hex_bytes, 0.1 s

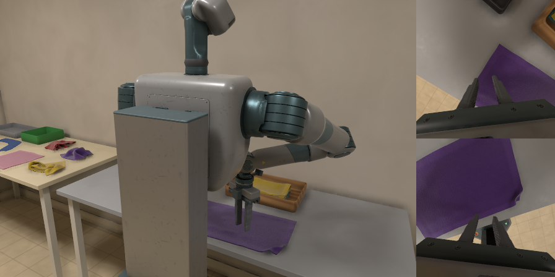R 138 645 1016, 1 100 -1, 55 -1 -84, 40. L -43 641 1247, 0 100 0, 97 0 26, 41. Base. Camera 1532, 0 28 96, 100 -1 0

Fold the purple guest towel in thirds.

7B77838027FC8027B3AF085183A8018027F98AEAE3800800800
